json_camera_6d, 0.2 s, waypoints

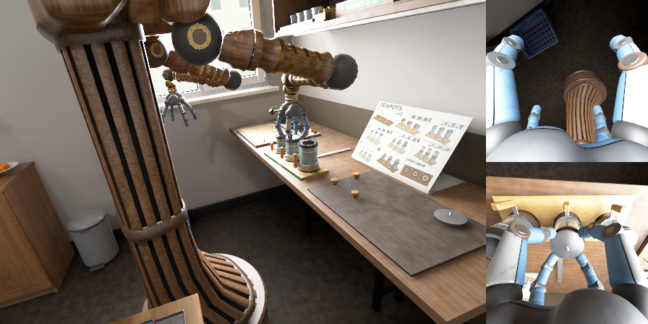R 253 -132 1318, 11 91 39, 41 -40 82, 64, tips 0 -42 178, 43 0 178, 0 41 179, -41 0 179. L -401 -257 1633, 12 91 40, 80 -32 50, 195, tips 0 110 179, 110 0 179, 0 -110 179, -110 0 179. Base. Camera 570, -12 -91 -39
{"right": {"position": [0.253, -0.132, 1.318], "rotation": [-0.904, -0.073, 0.420, 0.413, -0.400, 0.818], "gripper": 0.064, "thumb": [0.000, -0.042, 0.178], "index": [0.043, 0.000, 0.178], "middle": [0.000, 0.041, 0.179], "ring": [-0.041, 0.000, 0.179]}, "left": {"position": [-0.401, -0.257, 1.633], "rotation": [-0.586, -0.259, 0.768, 0.802, -0.320, 0.504], "gripper": 0.195, "thumb": [0.000, 0.110, 0.179], "index": [0.110, 0.000, 0.179], "middle": [0.000, -0.110, 0.179], "ring": [-0.110, 0.000, 0.179]}, "base": [0.000, 0.000, 0.000]}

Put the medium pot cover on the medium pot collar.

{"right": {"position": [0.253, -0.132, 1.318], "rotation": [-0.902, -0.068, 0.425, 0.415, -0.403, 0.815], "gripper": 0.071, "thumb": [0.000, -0.047, 0.179], "index": [0.047, 0.000, 0.179], "middle": [0.000, 0.045, 0.179], "ring": [-0.045, 0.000, 0.179]}, "left": {"position": [-0.400, -0.257, 1.633], "rotation": [-0.581, -0.256, 0.773, 0.805, -0.316, 0.501], "gripper": 0.195, "thumb": [0.000, 0.110, 0.179], "index": [0.110, 0.000, 0.179], "middle": [0.000, -0.110, 0.179], "ring": [-0.110, 0.000, 0.179]}, "base": [0.000, -0.001, 0.000]}
